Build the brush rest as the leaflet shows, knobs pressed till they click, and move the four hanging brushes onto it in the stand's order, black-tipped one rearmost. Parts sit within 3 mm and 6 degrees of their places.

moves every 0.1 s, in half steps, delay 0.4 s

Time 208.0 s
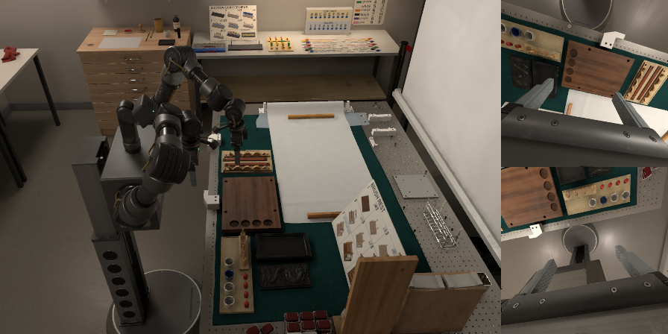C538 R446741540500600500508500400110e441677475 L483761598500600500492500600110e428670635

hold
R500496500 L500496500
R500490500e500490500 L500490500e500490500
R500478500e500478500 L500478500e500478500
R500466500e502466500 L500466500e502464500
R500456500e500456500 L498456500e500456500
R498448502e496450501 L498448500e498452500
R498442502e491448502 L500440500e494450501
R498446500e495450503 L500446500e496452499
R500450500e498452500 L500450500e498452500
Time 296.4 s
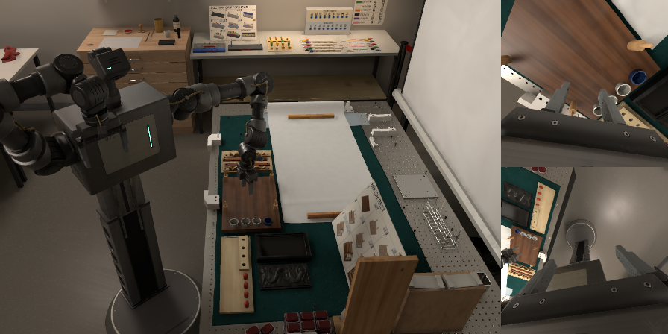C538 R392687493500600500424500435110e336623458 L495822614500600500548500412055e506707657

L553498611500532500500
L551500609500532500500
L548500604500532500500
L539498586500526500500
L530498563500518498500
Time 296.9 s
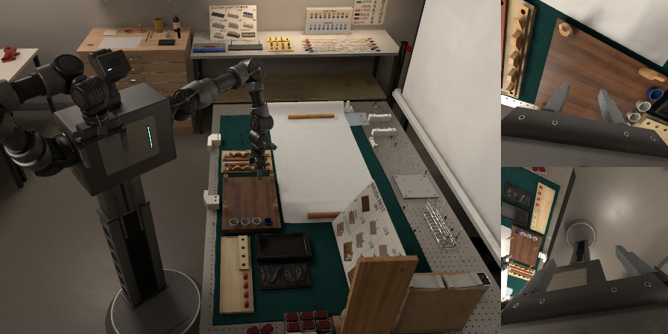C538 R392687493500600500424500435110e336624459 L507822641500600500522500403055e497696666

L515500536500510498500
hold
hold
hold
hold
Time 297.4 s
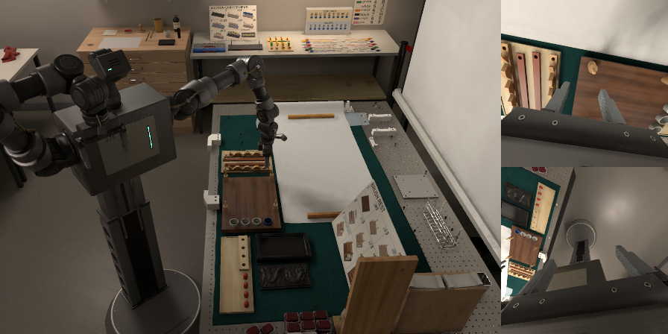C538 R392687493500600500424500435110e336624459 L518822664500600500500500400055e496693667

B496500501
B484500504
B468500509
L494498507 B455499515
B448499517
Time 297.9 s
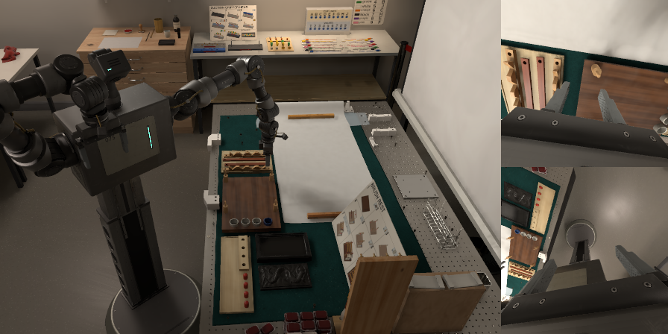C538 R392687493500600500424500435110e336623459 L519822665500600500498500400055e496693667

B448499516
B456499512
B468500509
B485500503
L509500488502500502500
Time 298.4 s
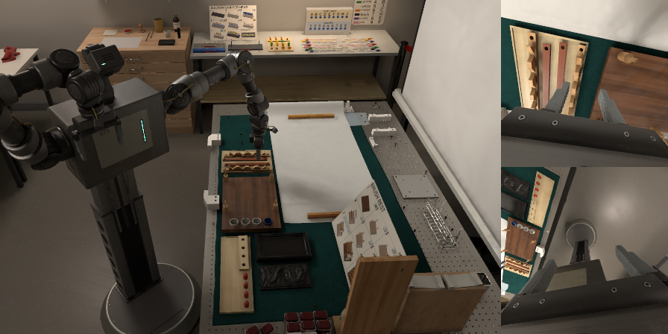C538 R383687506500600500427500432110e328624471 L504822684500600500501500400055e481693685

hold
hold
hold
hold
hold
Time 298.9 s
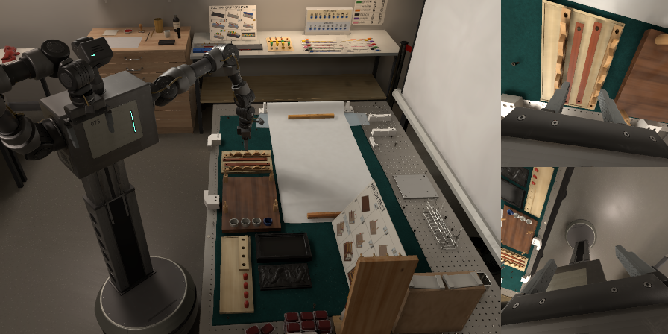C538 R375687518500600500428500430110e322623480 L491821698500600500504500400055e468693698

hold
hold
hold
hold
L498500502500500500473
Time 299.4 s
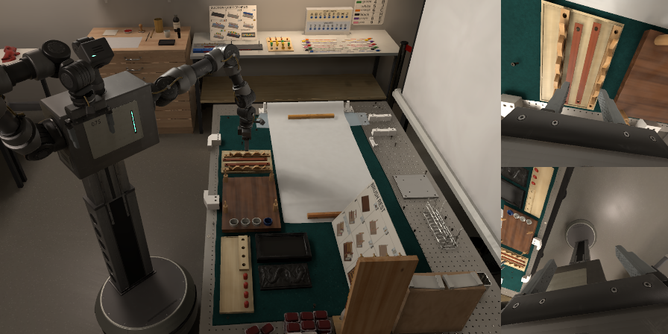C538 R375686518500600500428500430110e322623480 L491822698500600500504500400055e469693698

hold
hold
hold
hold
hold
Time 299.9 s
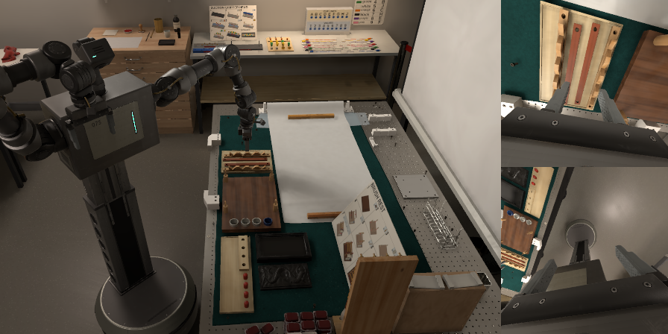C538 R375687518500600500428500430110e322623480 L492822697500600500504500400055e469693698

hold
hold
hold
hold
L500520500
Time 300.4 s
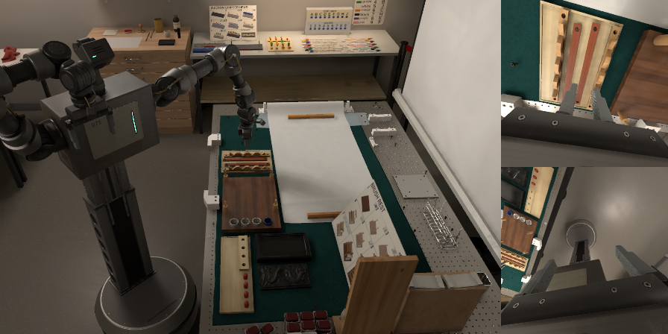C538 R375687517500600500428500430110e322623480 L492822697500600500504500400028e469693698

L500544500
L500574500
L502590500
L502598500
L500592498
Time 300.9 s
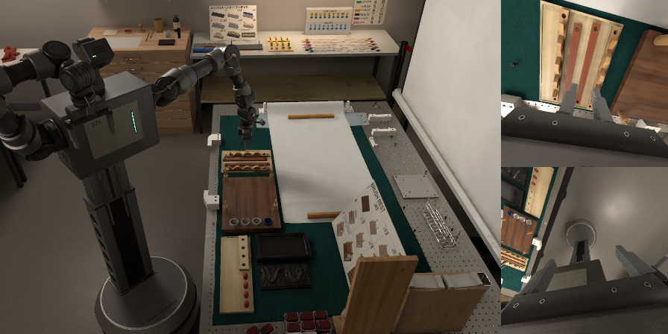C538 R375687517500600500428500430110e322623480 L492823697500600500504500400028e469694697

L500574498
L498552500
L498528502
hold
hold
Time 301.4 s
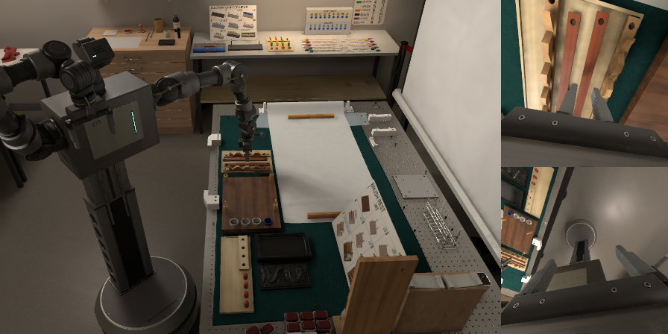C538 R375687518500600500428500430110e322624480 L492843697499600500504500400028e478712689

hold
L500498498500500500473
hold
L500500500
hold
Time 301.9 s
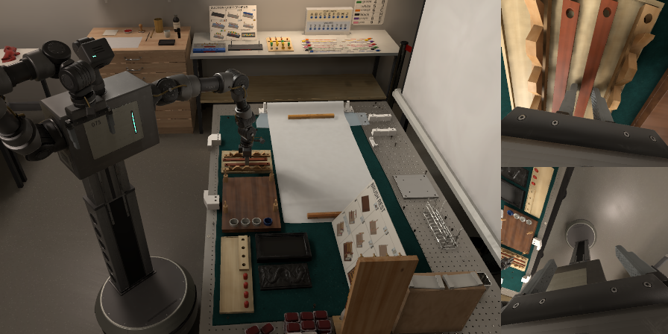C538 R375687518500600500428500430110e322623480 L492851697500600500504500400028e479720685

hold
L500500500
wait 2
L500474500
L500444500
L502410498500498498500
L502398492500496500500
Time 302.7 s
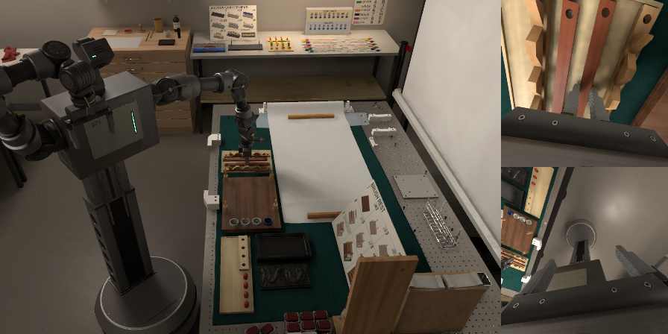C538 R375687517500600500428500430110e322623480 L492850697500600500504500400019e479719685

L506406481500486500500
L513426466500476502500
L520454451500466502500
L524474442500462502500
L525488438500460500500
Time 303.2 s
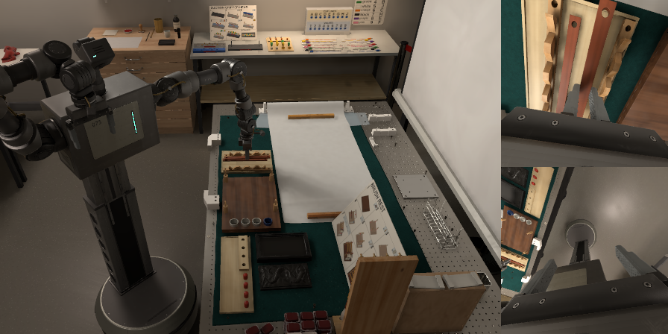C538 R375687518500600500428500430110e322623480 L492836697501600500505500400019e475705692

L525494438500458500500
L525496440500458500500
L525498438500458500500
L523498437500460500500
L525500438500460500500
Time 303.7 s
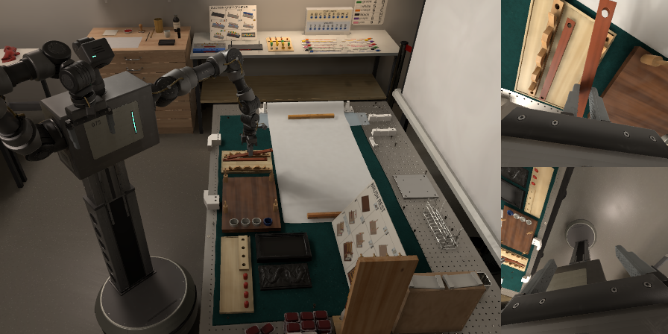C538 R375687517500600500428500430110e322623480 L497825685500600500531500405019e472698695

L525500440500460500500
L525498440500458500500
L525498438500458500500
L525498440500458500500
L525498438500460500500
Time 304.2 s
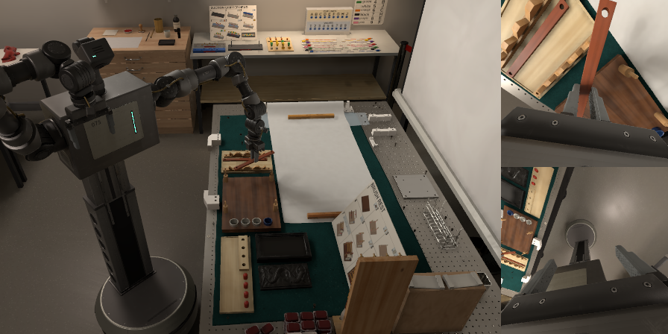C538 R375687518500600500428500430110e322623480 L503824670500600500562500422019e476702692

L525498438500460500500
L525498438500458500500
L525500440500458500500
L523500439500458500500e527520461
L523498437500460500500
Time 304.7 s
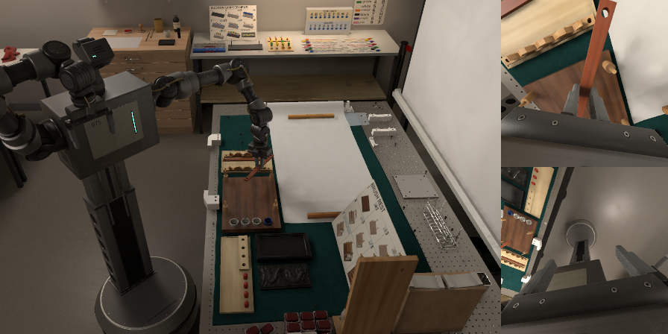C538 R375687518500600500428500430110e322623480 L509824656500600500585500448019e481708686

L525496440500460500500
L522498443502462500500
L518498453500468500500
L514498464500476500500
L508500481
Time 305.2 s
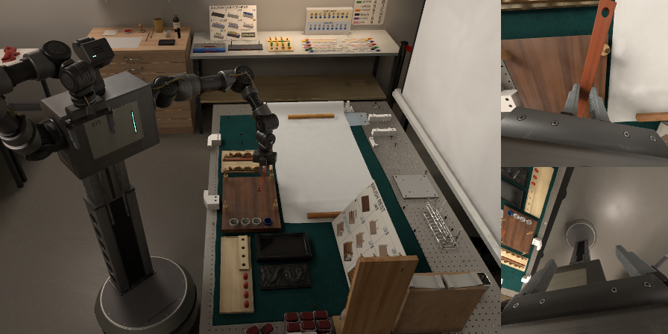C538 R375687518500600500428500430110e322623480 L515824641500600500598500480019e487713677

hold
L500500500500498498500
hold
L500498502500500500500
hold
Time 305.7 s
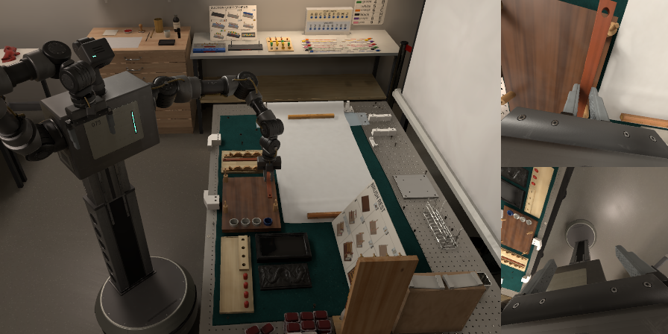C538 R375687517500600500428500430110e322623480 L519823631500600500600500504019e490717670

hold
hold
L516502499
L533506501
L537512499
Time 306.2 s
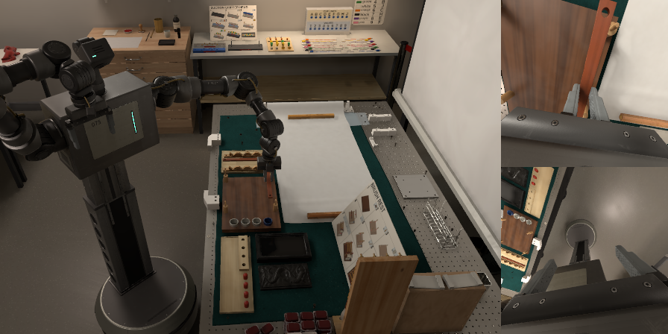C538 R375687517500600500428500430110e322623480 L519823631500600500600500505019e490717670

L527518499
L515520499
L504520499
L500520500
L500520502
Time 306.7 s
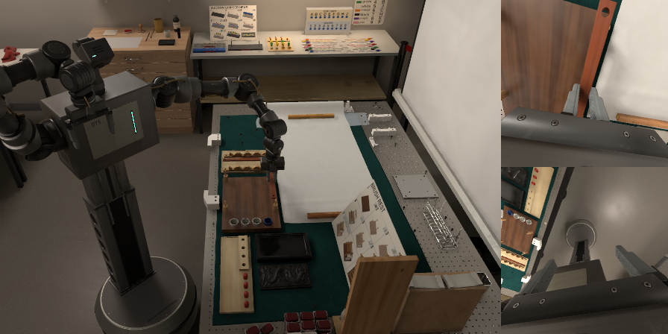C538 R375687518500600500428500430110e322623480 L524824631500600500600500504019e491718667

L500524500
L500528500
L500530500
L500526500
L498516500
